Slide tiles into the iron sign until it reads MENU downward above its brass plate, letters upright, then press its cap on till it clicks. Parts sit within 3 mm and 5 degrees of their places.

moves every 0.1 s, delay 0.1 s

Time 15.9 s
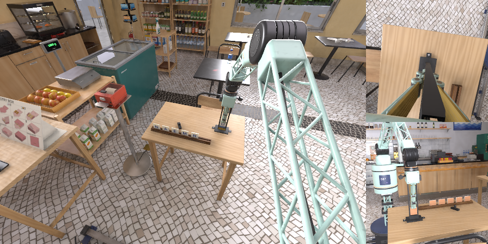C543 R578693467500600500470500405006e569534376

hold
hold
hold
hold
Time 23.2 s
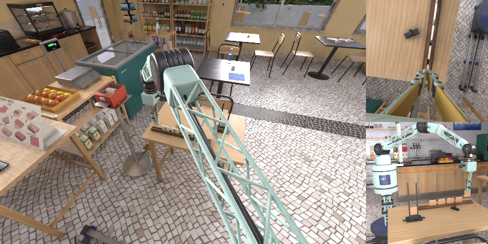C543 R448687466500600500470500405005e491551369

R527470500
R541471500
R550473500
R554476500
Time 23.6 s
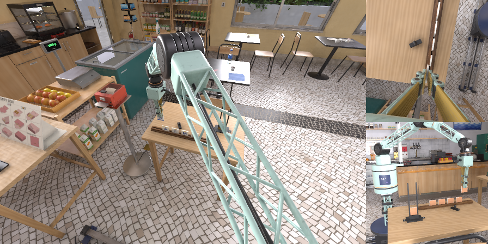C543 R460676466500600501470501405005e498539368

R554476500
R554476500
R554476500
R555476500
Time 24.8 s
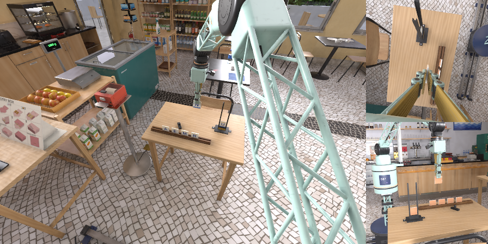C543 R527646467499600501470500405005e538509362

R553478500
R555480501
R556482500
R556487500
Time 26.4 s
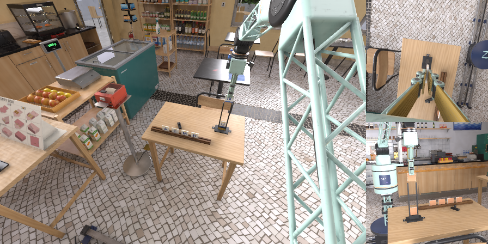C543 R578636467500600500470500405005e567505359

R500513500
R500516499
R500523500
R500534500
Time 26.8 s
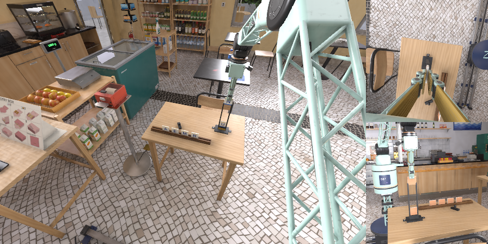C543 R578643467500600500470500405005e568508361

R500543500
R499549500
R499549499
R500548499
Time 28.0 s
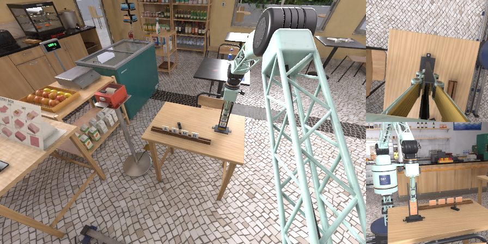C543 R578681467500600500470500405005e569526372

hold
R500500500500500500526
hold
hold
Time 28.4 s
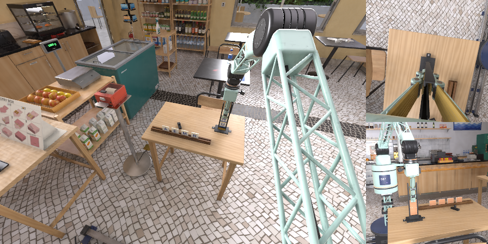C543 R578681467500600500470500405012e569526372

hold
hold
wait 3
R494499501
R486498504
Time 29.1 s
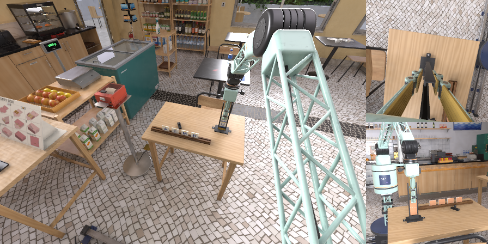C543 R578681467500600500470500405032e569527372

R474496508
R463495511
R453494510
R448496505
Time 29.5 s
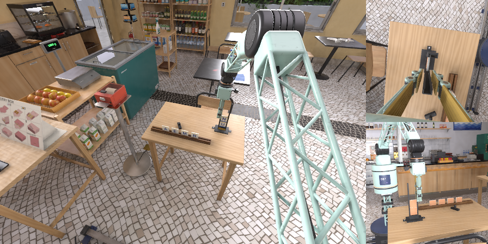C543 R566679471500600500470500405032e563527373

R447499497
R446502491
R447502488
R447503487
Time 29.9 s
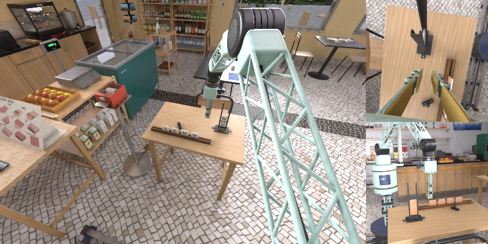C543 R544679469501600500470500405032e549527373

R447503487
R447503487
R447503488
R447503488
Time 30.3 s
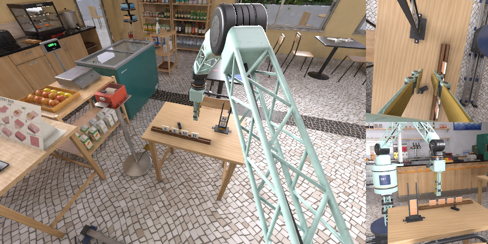C543 R522680463501600500470500405032e536524370

R446503488
R447503487
R448506487
R452510488
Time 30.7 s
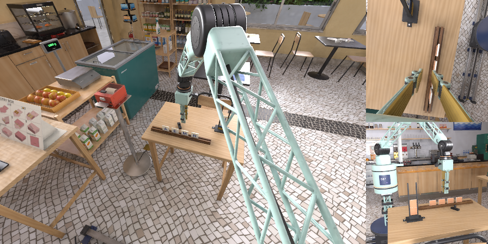C543 R500681458501600500470500405032e522524368

R462516491
R474521494
R488520497
R495514499
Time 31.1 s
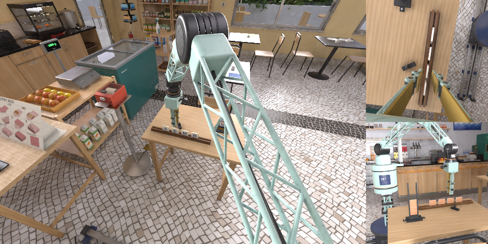C543 R485688454501600500470500405032e512528367

R499506500
hold
R501500500
hold
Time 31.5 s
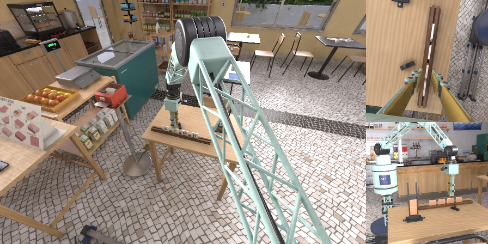C543 R485691455500600500470500405032e511530368

hold
hold
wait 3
R500506500
R499513500
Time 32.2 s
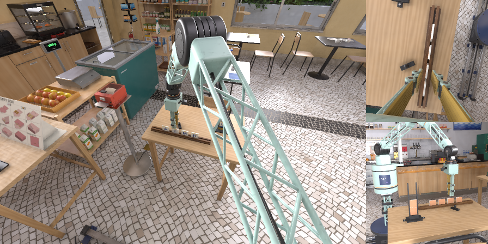C543 R485691455500600500470500405032e512530368

R499520500
R500521500
R500517500
R500513500
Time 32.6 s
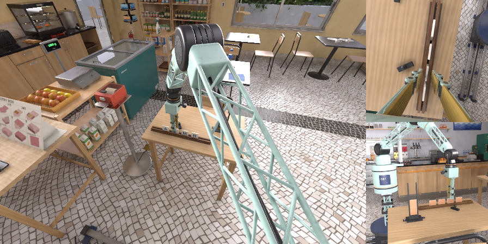C543 R485699454500600499470499405032e511535370

R500506500
hold
hold
R500499500501500500468
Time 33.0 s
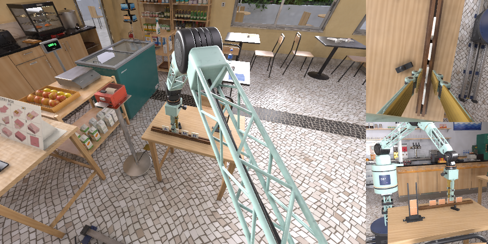C543 R485701454500600500470500405032e511537371

hold
hold
hold
hold
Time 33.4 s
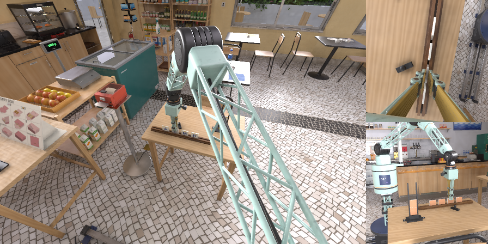C543 R485701454500600500470500405006e511537371

hold
R500499500
R500494500
R500487500
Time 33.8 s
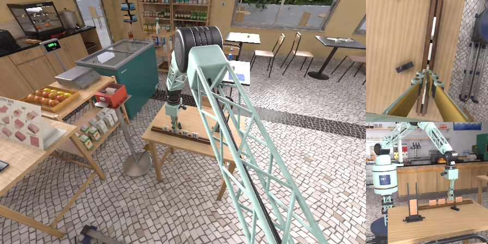C543 R485701454500600500470500405005e511536371

R500477500
R500473500499500500500
R500476500
R500484500
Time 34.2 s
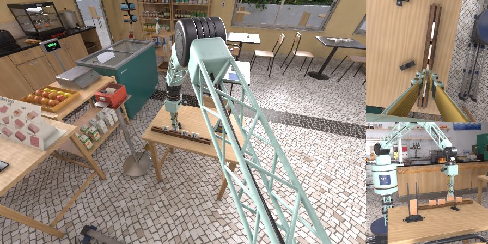C543 R485691455500600501470501405005e511531369

R500494500
R500498500
hold
hold
R500494500
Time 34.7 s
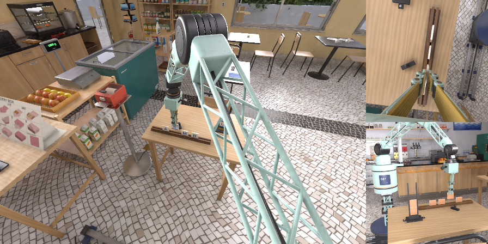C543 R485689454500600500470500405005e512529368

R502486500
R510475501
R520468503
R533467504
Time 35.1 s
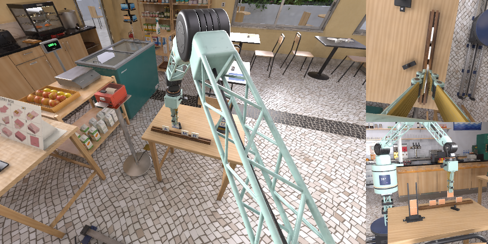C543 R486683455500600501470501405005e513525366

R542469506
R547472506
R547471506
R546471506
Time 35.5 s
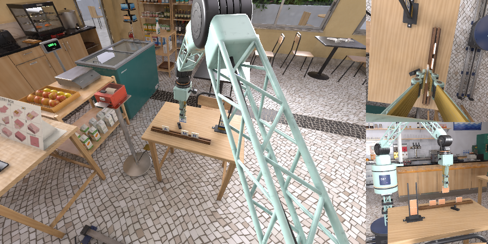C543 R502670457499600501470500405005e524516363

R546471506
R546472506
R546472506
R547471507
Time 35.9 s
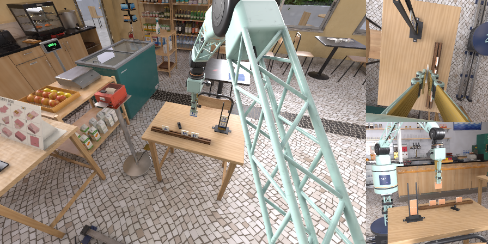C543 R521658459499600500470500405005e536509361

R547472507
R546472507
R546472506
R547473506
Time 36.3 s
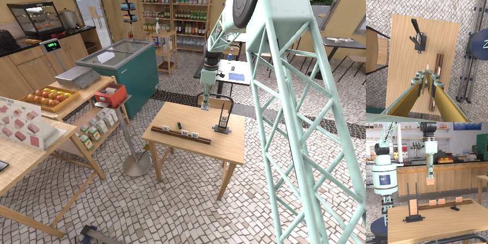C543 R540647462499600500470500405005e547504359

R548476506
R550481506
R549486507
R543493506
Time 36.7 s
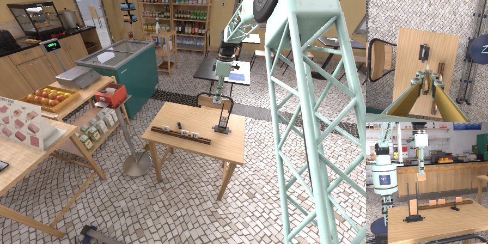C543 R561636465499600500470500405005e558502358

R536498505
R525501503
R515502502
R506501501
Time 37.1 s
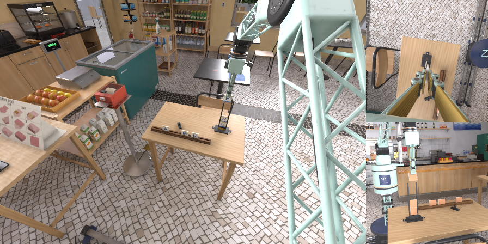C543 R576634467499600500470499405005e567504359

hold
hold
R500500500
R500501500
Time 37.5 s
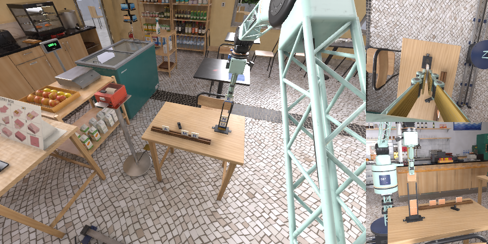C543 R577635467500600500470500405005e567504359

R500504500
R500508500
R500511500
R500512500
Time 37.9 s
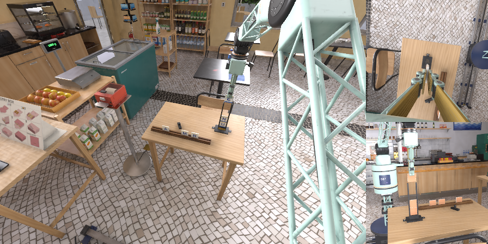C543 R577636467500600500470500405005e567505359

R500514500
R500519500
R500530500
R500539500
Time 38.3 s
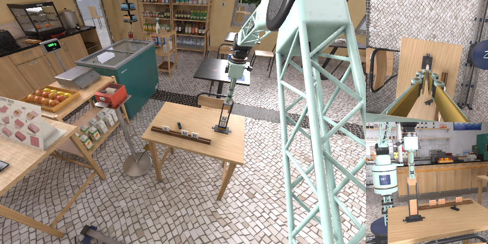C543 R578642467500600500470500405005e567507361

R500543500
R500540499
R500533499
R500524500
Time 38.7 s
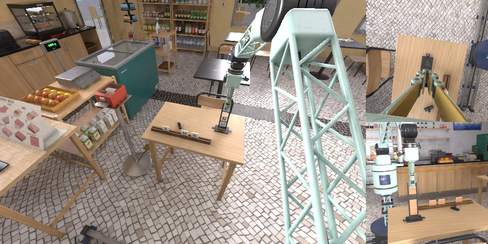C543 R578659467500600499470499405005e568515366

R500514500
R500510500
R500505500
hold
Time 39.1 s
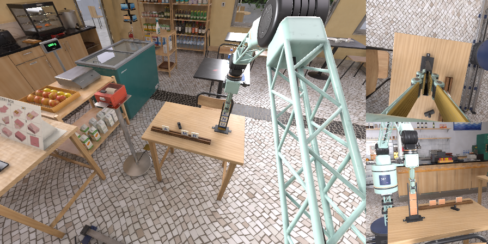C543 R578667467500600500470500405005e568519368

hold
R500500499500500500526
hold
hold
hold
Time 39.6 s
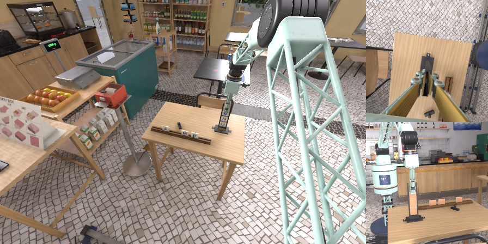C543 R578667467500600500470500405012e568519368

hold
hold
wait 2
R494499502
R486498505
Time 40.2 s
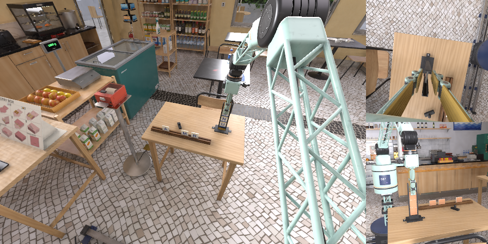C543 R578667467500600500470500405032e568519368

R474497509
R463496511
R454496511
R449498507
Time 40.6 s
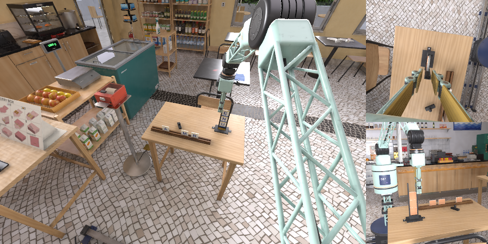C543 R566665471500600500470500405032e563520369

R448505498
R450511488
R452515480
R453515478
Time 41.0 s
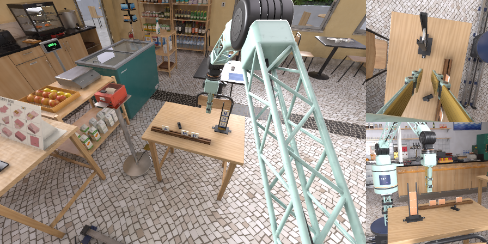C543 R545668469501600500470500405032e550520370

R453516477
R453516477
R453516477
R453516478
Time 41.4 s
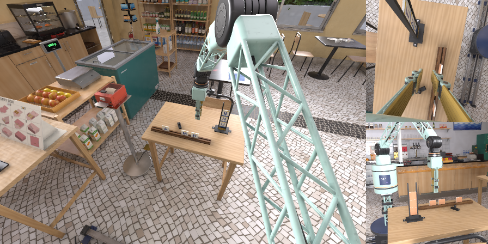C543 R525675459501600501470501405032e538517367

R455518479
R460522480
R469525485
R479525491
